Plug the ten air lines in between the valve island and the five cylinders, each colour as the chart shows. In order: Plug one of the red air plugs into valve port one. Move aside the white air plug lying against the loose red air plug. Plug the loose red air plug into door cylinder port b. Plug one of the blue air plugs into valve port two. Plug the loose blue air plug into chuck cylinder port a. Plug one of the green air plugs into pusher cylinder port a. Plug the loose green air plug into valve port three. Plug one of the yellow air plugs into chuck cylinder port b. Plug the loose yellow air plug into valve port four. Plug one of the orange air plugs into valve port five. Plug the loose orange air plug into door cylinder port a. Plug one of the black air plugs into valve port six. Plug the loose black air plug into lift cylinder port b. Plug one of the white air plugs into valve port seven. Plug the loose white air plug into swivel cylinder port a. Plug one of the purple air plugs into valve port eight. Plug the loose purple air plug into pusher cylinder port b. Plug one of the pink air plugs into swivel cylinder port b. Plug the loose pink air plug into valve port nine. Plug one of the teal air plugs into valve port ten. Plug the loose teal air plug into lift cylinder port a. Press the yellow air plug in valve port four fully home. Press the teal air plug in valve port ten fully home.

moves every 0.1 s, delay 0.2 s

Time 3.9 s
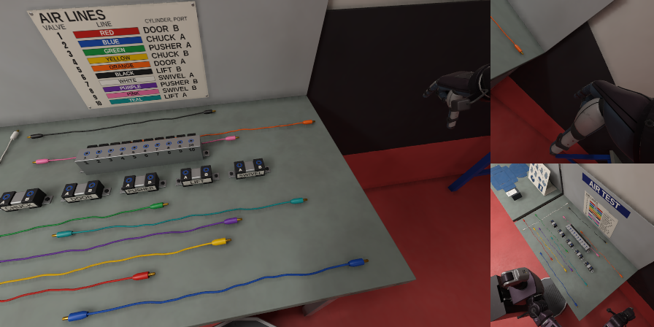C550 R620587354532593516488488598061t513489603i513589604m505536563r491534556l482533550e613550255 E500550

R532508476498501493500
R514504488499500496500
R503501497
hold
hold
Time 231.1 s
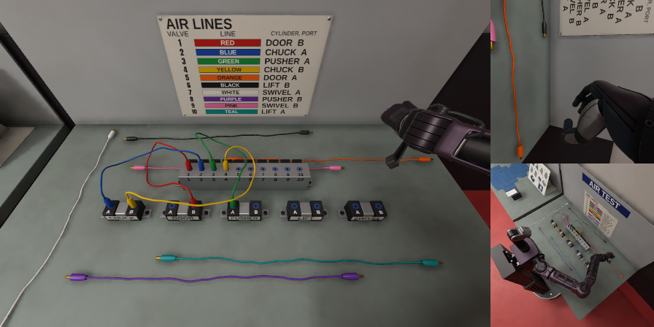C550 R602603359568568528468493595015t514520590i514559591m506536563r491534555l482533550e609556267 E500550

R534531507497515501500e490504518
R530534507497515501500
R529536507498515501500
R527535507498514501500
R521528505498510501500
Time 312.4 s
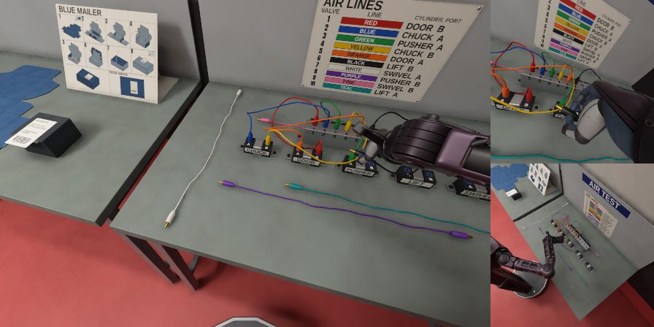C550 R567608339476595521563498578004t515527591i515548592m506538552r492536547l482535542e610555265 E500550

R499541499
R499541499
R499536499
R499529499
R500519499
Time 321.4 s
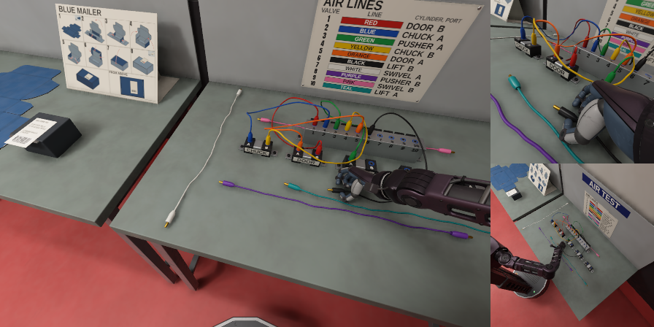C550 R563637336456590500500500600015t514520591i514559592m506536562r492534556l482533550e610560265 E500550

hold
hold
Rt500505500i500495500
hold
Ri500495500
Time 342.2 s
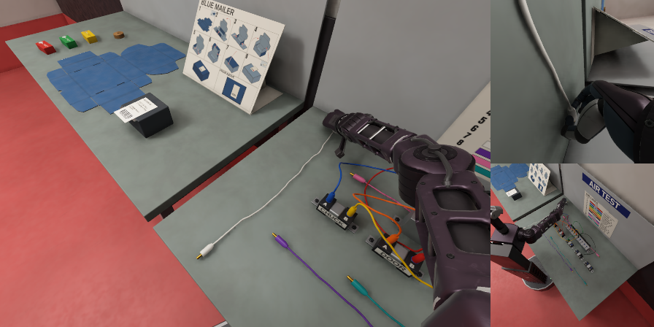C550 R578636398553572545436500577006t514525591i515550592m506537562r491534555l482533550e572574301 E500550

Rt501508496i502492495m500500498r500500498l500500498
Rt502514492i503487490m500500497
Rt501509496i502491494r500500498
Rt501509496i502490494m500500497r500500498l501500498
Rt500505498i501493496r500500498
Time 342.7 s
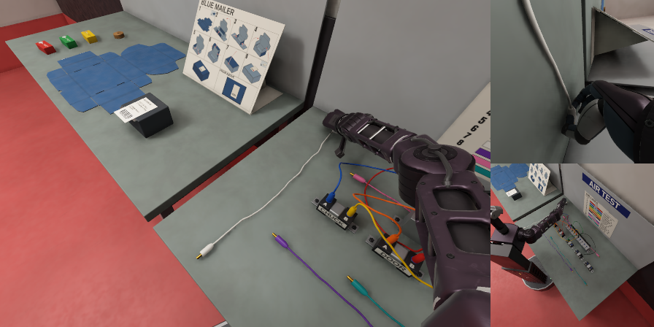C550 R578636398553572545436500577004t515527589i516549591m506537559r491534553l482533548e572574301 E500550

Rt500506498m500500497r500500498l501500498
Rt501508497i500491495r500500498l500500498
Rt501507497i501492495m500500497r500500498
Rt501506498i501494496r500500498l500500498
R499497499m500500498r500501498
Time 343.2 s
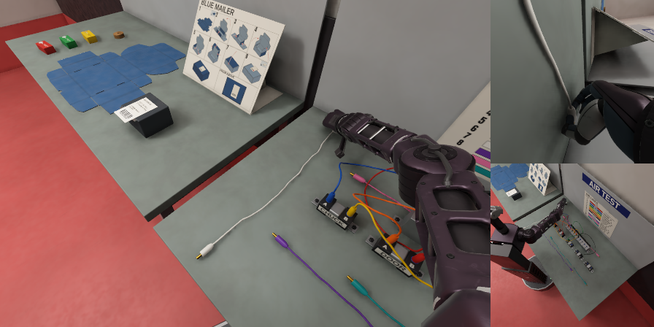C550 R578636398553572545436500577004t515527590i516549591m506537556r492534551l482533545e572574301 E500550

R499492499m500501498r500501498l500501499
R499479498499500502500t500507497i501492496l500501499
R498461495497501507500r500501499
R498447491494502511500
R497440489492503514500t501509497i502490495r500501499l500501499
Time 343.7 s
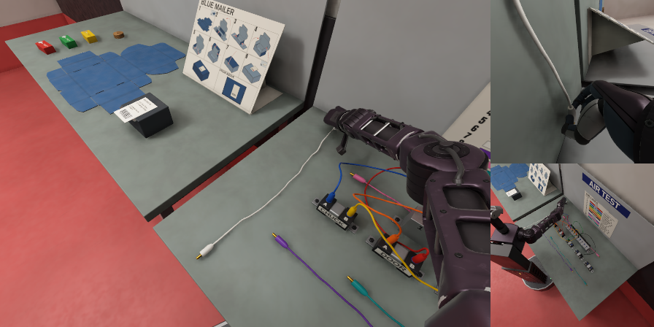C550 R578629397551575543436499577004t515527590i515549591m506538553r492535548l482534543e576569300 E500550

R496439487492503516500t501511496i502488494e521464490
R494438486491503517500t501513495i503487492
R490444483491504518500t501514493i501486490
R485451478490504518500t502515492i500484488
R479463472490504519500t503516492i503484488
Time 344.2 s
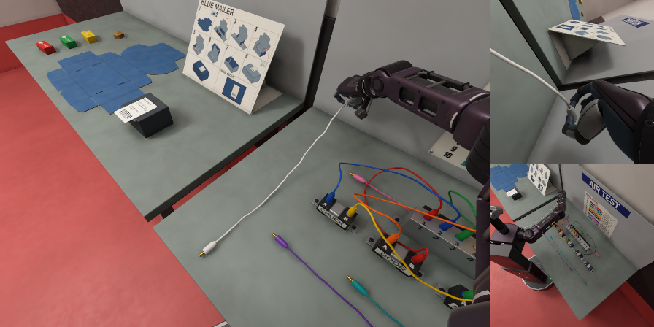C550 R575601391531590530441493581003t514528590i516548592m506538553r492536547l482535542e586552295 E500550

R474474468490504519500
R469483464490504519500e517490484
R465490461489504519500e517492482
R463494459489503519500e517496481
R463496459490503519500e516499482
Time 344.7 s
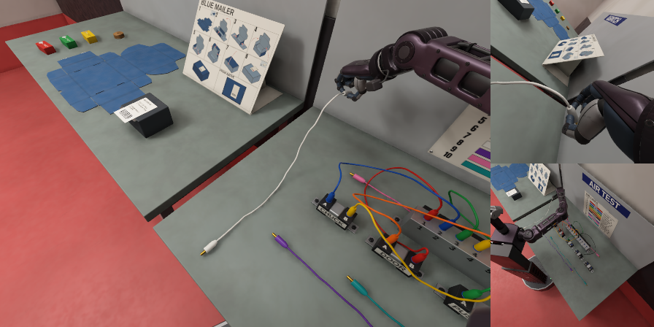C550 R561589375502599513450490586003t515527590i515548592m506538553r492536547l482535542e594546287 E500550

R463497458490504519500
R463497458489504519500
R462497458489504519500
R463497459490504519500
R463497459490504519500
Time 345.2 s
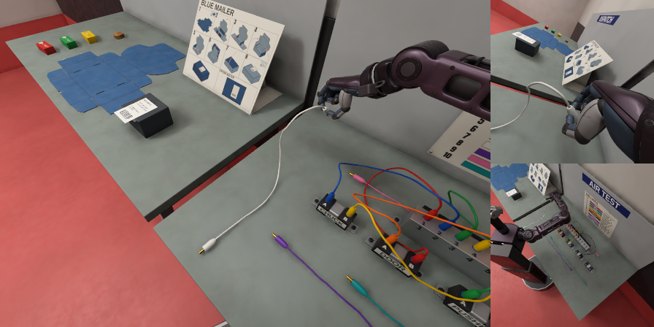C550 R543588355472596497459490591003t515527590i515548592m506538553r492536547l482535542e601547279 E500550

R462497458490503520500
R462498458489503520500e508504488
R463499458489504519500e507503489
R463498459490504519500e505502491
R462498458490504519500e503505494
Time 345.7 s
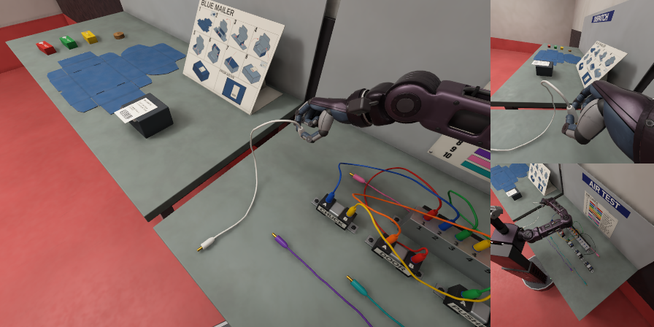C550 R524586335443581486468494594003t515527590i515548592m506538553r492536547l482535542e606548273 E500550

R465498461491503518500
R470499467492502515500t502514493i503485489
R479499477494501510500t502512494i503487491
Rt501507497i502491494r500501499
R496500496499500502500i501492495
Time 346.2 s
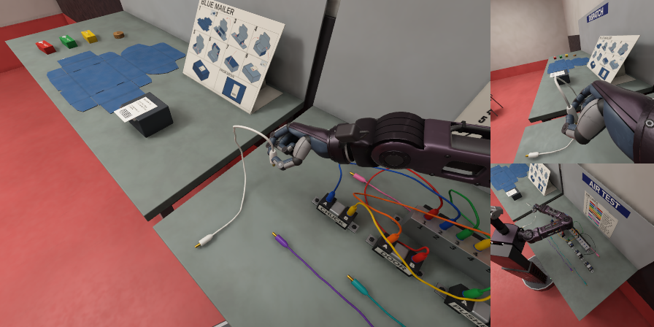C550 R509584318423561479473499596003t515527590i516548592m506538553r492536547l482535542e607551272 E500550

Rt500506498
hold
hold
hold
R498501500
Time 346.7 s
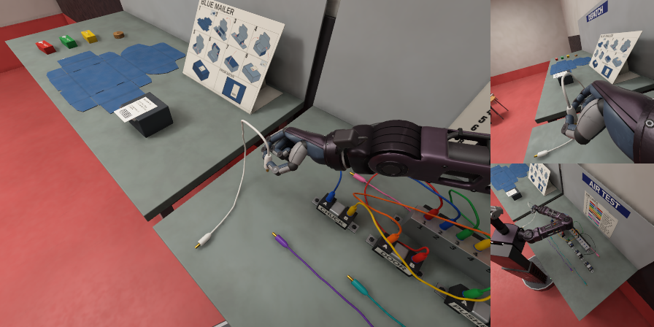C550 R508584317422559479474500596004t515527590i515548592m506538553r492537546l482535542e607551271 E500550

hold
R499501500
hold
hold
hold
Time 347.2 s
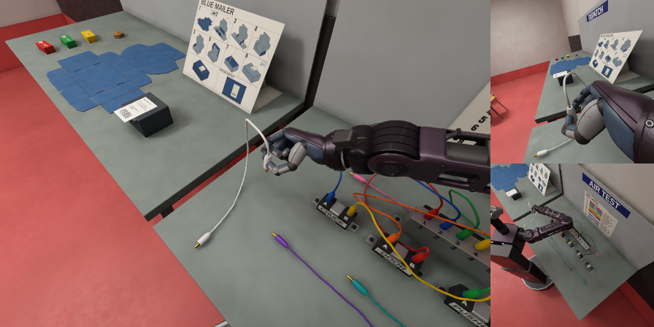C550 R508584317422559479473500596004t515527590i515548592m506538553r492537546l482535542e607551272 E500550

hold
hold
hold
B499497497
B496490489
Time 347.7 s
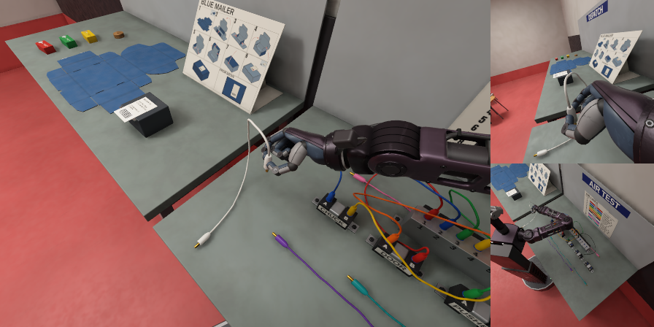C550 R508584317422559479473500596004t515527590i515548592m506538553r492537546l482535542e607551272 E500550

B491480478
B487470468
B483461459
B480454451
B477449445
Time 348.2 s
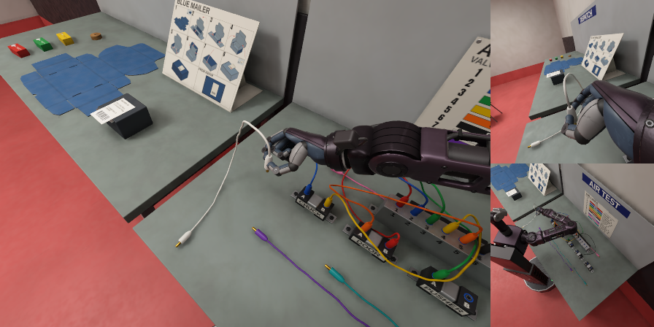C550 R509584317422559479474500596004t515527590i515548592m506538553r492537546l482535542e608551271 E500550

B475445441
B474443438
B474442438
B474443439
B475445441
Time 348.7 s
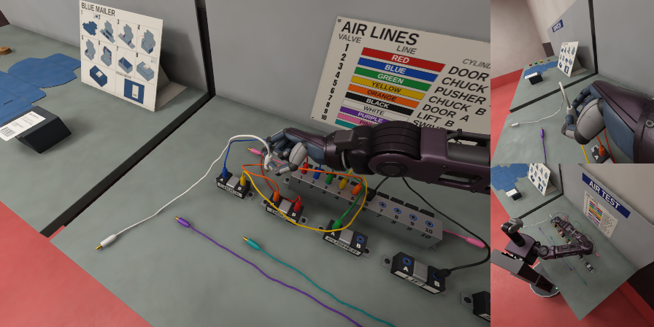C550 R508584317422559479473500596004t515527590i515548592m506538553r492537546l482535542e606551271 E500550

B478451446
B480456452
B484464461
R496500500 B488472471
B492481480
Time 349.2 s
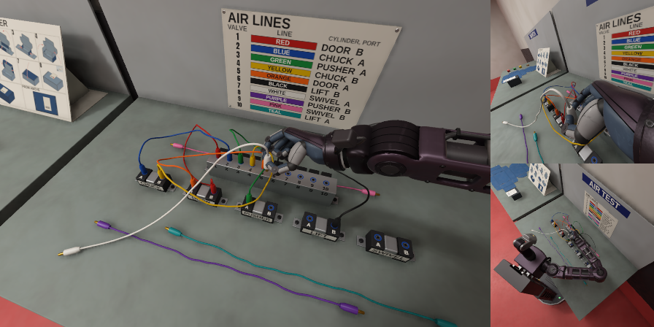C550 R508584317422559479473500596004t515527590i515548592m506538553r492537546l482535542e603551274 E500550

B497491491
hold
hold
hold
hold
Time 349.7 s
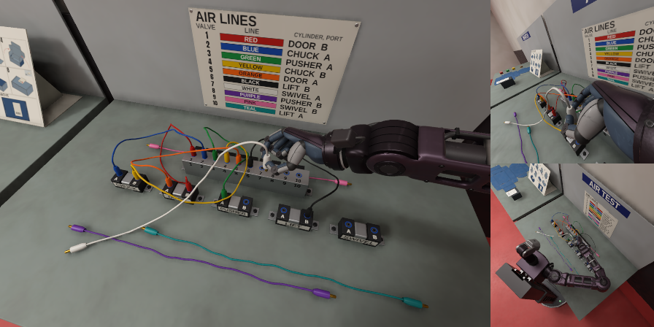C550 R508584317422559479473500596004t515527590i515548592m506538553r492537546l482535542e607551272 E500550

hold
hold
hold
hold
hold
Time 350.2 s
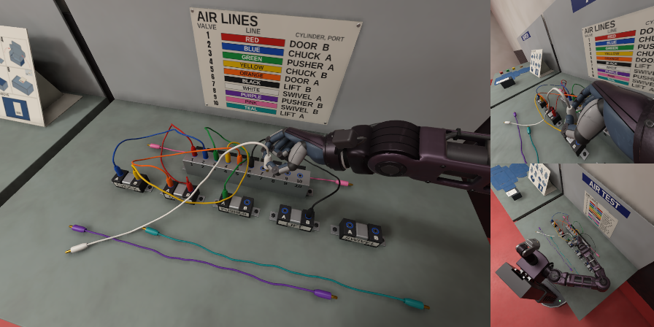C550 R508584317422559479473500596004t515527590i515548592m506538553r492537546l482535542e607551272 E500550

hold
R498503510502497498500
R497506523505494495500
R495510537507491492500
R495513543508489490500t500509497i502490494
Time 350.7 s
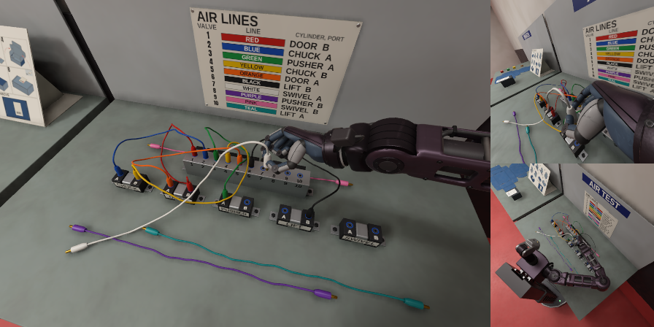C550 R508586321425562477470498595004t515527590i515548592m506538553r492537546l482535542e605550275 E500550

R495517545508488491500t501511496i503489492
R497520542506489493500t501512495i503487491
R499527533502493498500t501514494i503486490
R502533522498497502500t502516492i504484488
R505537509493501506500
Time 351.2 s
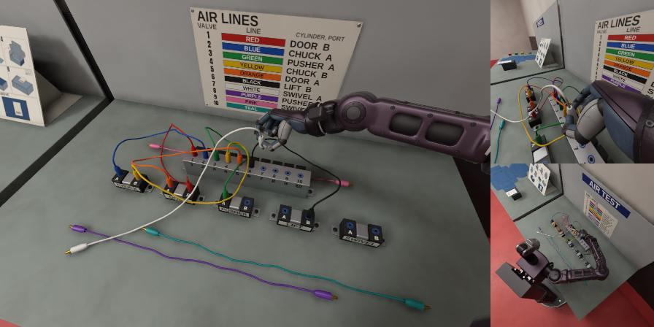C550 R507595341437572471453494588004t515527590i515548592m506538553r492537546l482535542e594558288 E500550

R506536501491504509500t501514493i503485489
R505530497491505508500t500509496i502489493
R503521497494504506500i502491496
R501510497t501508497
hold
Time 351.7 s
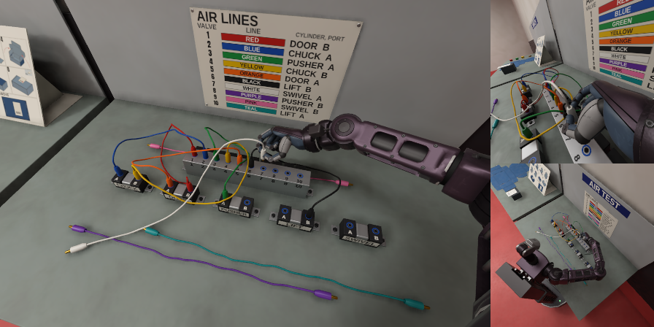C550 R509610343428560466457500590003t514527590i519548592m506538553r492537546l482535542e593572287 E500550

Rt502508497
hold
hold
hold
hold
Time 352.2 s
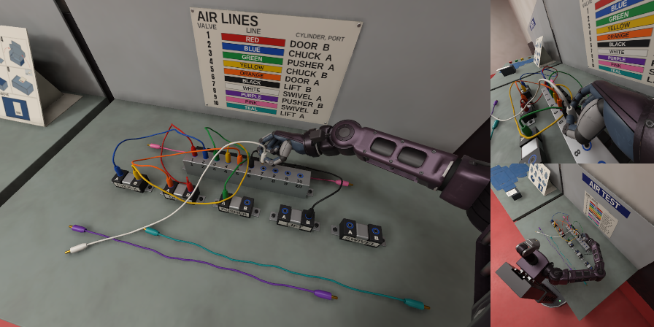C550 R509611343427559466457500590003t514527590i517548593m506538553r492537546l482535542e593573286 E500550

hold
hold
R499499499
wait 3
R499501498496500498500
R499504497492500495500e497490506
R499505498493500495500e497490506
R499506498495500497500e497494505
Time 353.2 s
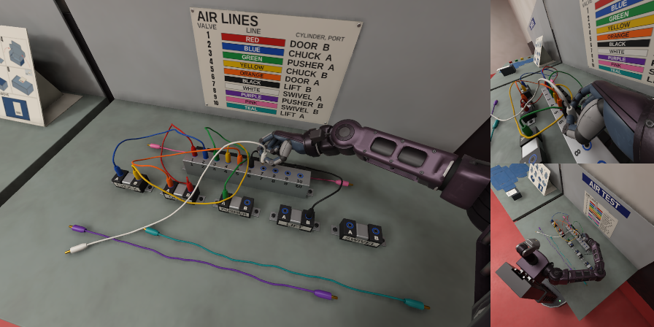C550 R510611343428559465457502590003t514527590i517548593m506538553r492537546l482535542e593573287 E500550

R499506498
R499507499
R499506499
R499505499
R499504499t501510496i500490494
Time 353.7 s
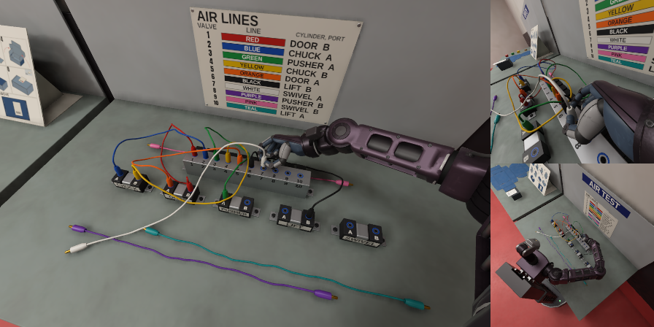C550 R510614342430559460458511590003t514527590i517548593m506538553r492537546l482535542e591571289 E500550

Rt502511495i501488493
Rt502513494i502486492
Rt502515493i503485490
Rt503516492i504483489
R501502498502499500500t503522487i505479484
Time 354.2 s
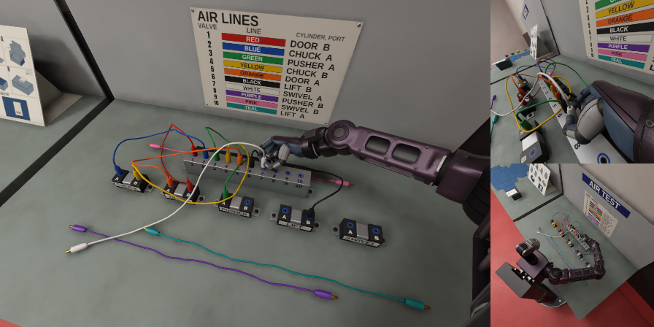C550 R510615342430559460458510590003t514527590i515548593m506538553r492537546l482535542e591571289 E500550

R502503497505499502500t504522486i505478482
R503505497506500502500
R503508498504501502500
R503510499502500501500
R503513499501500500500
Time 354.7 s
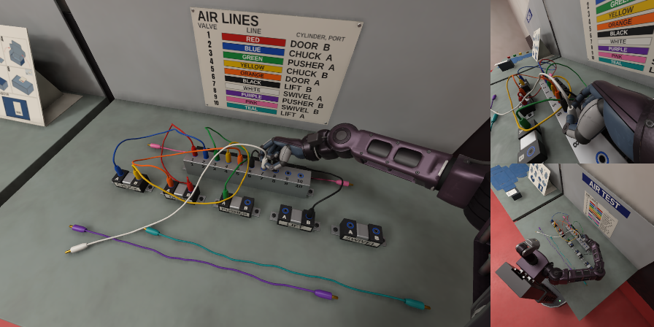C550 R510616342429560464457504590003t514528590i516549593m506538553r492537546l482535542e593574287 E500550

R502514499501500500500
R502513499
hold
R503508499
hold
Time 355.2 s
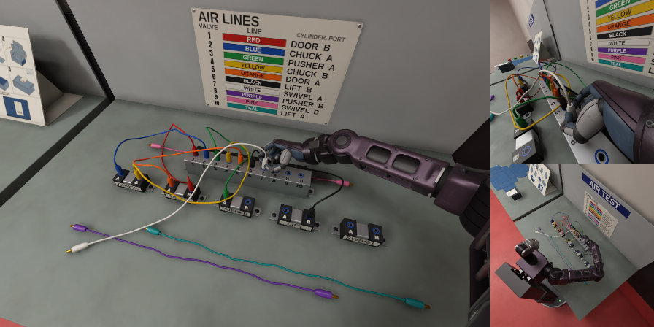C550 R511618343428560466457500590002t518529589i516549593m506538553r492537546l482535542e593577287 E500550

hold
R502505498498500499500
R502502498497500498500
R502498498496500498500
R501495498496500498500
hold
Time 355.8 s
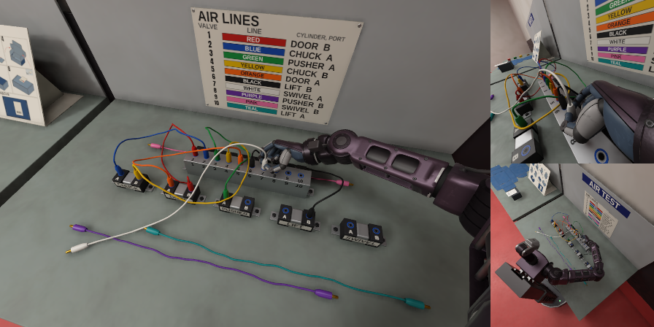C550 R511618342428560464457502590002t518529589i515549593m506538553r492537546l482535542e593575287 E500550

Rt502522486i506476481
hold
hold
Rt502522485i506475479
Rt502520487i505477482m500500501r500499501l500500501
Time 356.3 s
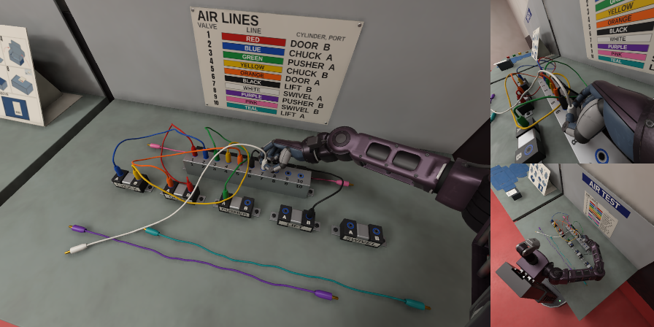C550 R510617342429560463457506590002t516529590i515550594m506538553r492537546l482535542e592574287 E500550

Rt501510495i503489491m500499504r499500503
Rt500496500i500504497m500499507r500498506l501499504
Rt499490502i497509498m499501506l501498504
Rt499489502i495510498m499500505r500499503l500499503
Rt499492501i497507499m500500504r500500502
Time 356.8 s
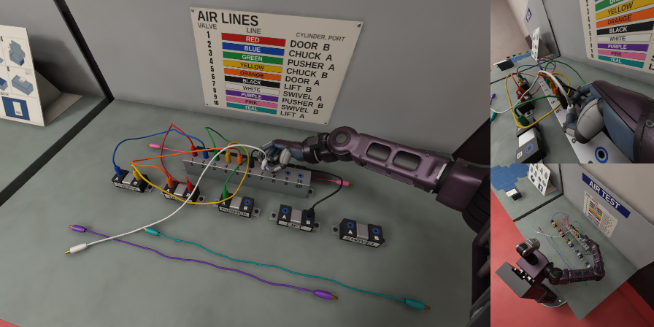C550 R510617342429560462457506590004t515528590i518552592m506537558r492535551l482534545e592574287 E500550

R499499499t500498499i499502500m500499502l500500501
Rr500500502l500500501
R501497500l500500501
R504494502l500500501
R508487504r500499501l500500501
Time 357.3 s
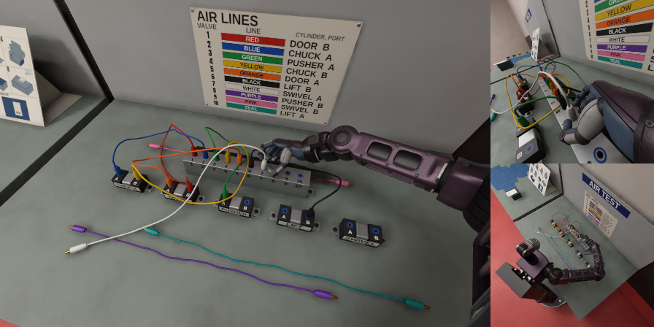C550 R511617342429560463457506590016t514519591i514559591m505537562r492535554l482533548e592574287 E500550

R511481506501500499500
R510472505502499497500l501500501
R504463502503499495500e506472501
R497456498504498493500
R493452497506498492500
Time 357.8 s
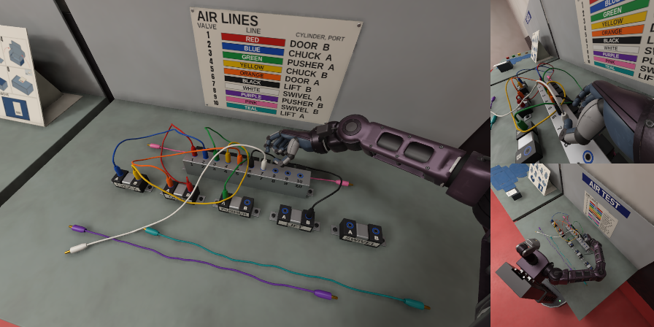C550 R515608344431562463457505590016t514520590i514559591m505537562r492534555l482533549e594567286 E500550

R492455496506498492500l500499501
R493463496505499493500
R495475497503499495500
R497488499
hold
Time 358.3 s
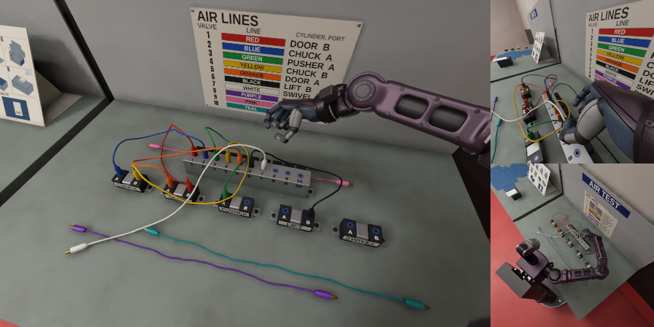C550 R513588343440573468455503589016t514520590i514559591m505537562r492534555l482532550e595553287 E500550

hold
hold
B500501501
B496507510
R498499499 B489517527
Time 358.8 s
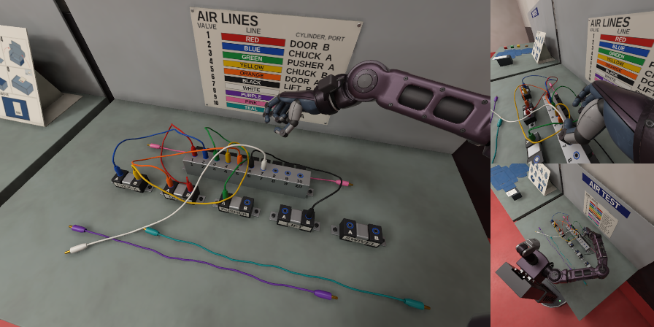C550 R513586343441574468455503589016t514520590i514559591m505537562r492534555l482532550e595553288 E500550

B481527545
B475535557
B473538562
B474537560
B478532552
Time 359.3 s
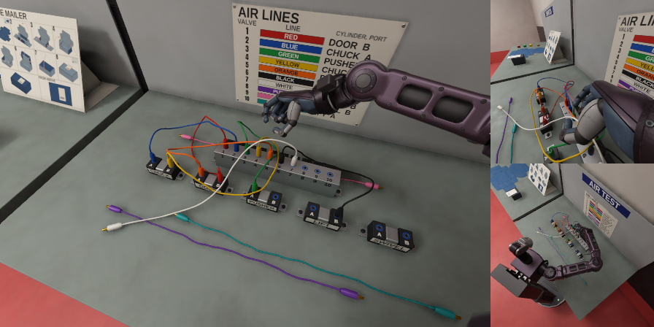C550 R512586343441574467455503589016t514520590i514559591m505537562r492534555l482532550e591552288 E500550

B485522536
B493510517
hold
hold
hold
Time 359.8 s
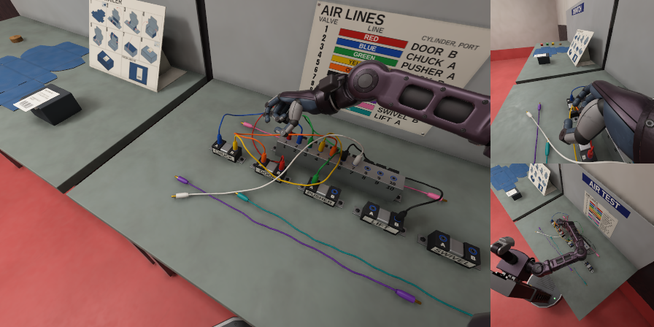C550 R513586344441574468455503589016t514520590i514559591m505537562r492534555l482532550e596553288 E500550

hold
R496499498
hold
hold
R486499495501503498500
